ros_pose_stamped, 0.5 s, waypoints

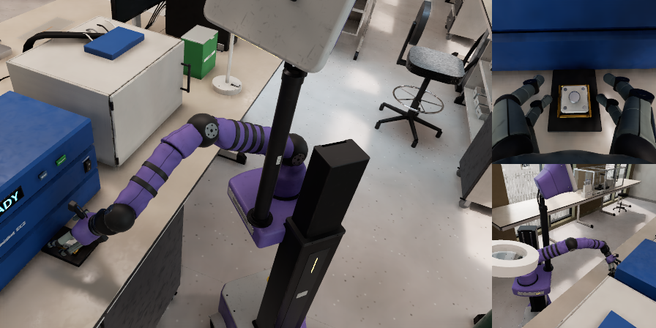R 27 741 57, 51 52 -69, 71 -70 0, 91, tips 18 -53 147, 18 53 147, -18 46 147, -18 -46 147. Camera -805 699 1031, 65 -40 -65, -42 -90 13
pose: {position: {x: 0.0270, y: 0.7411, z: 0.0571}, orientation: {x: -0.847, y: -0.355, z: -0.366, w: 0.151}}
gripper: {position: 0.0905}
thumb: {thumb_x: 0.0184, thumb_y: -0.0533, thumb_z: 0.1470}
index: {index_x: 0.0184, index_y: 0.0532, index_z: 0.1468}
middle: {middle_x: -0.0184, middle_y: 0.0456, middle_z: 0.1468}
ring: {ring_x: -0.0184, ring_y: -0.0461, ring_z: 0.1468}

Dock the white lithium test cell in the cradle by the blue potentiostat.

pose: {position: {x: 0.0148, y: 0.7117, z: 0.1060}, orientation: {x: -0.847, y: -0.355, z: -0.366, w: 0.152}}
gripper: {position: 0.0913}
thumb: {thumb_x: 0.0184, thumb_y: -0.0536, thumb_z: 0.1470}
index: {index_x: 0.0184, index_y: 0.0537, index_z: 0.1467}
middle: {middle_x: -0.0184, middle_y: 0.0536, middle_z: 0.1464}
ring: {ring_x: -0.0184, ring_y: -0.0532, ring_z: 0.1465}
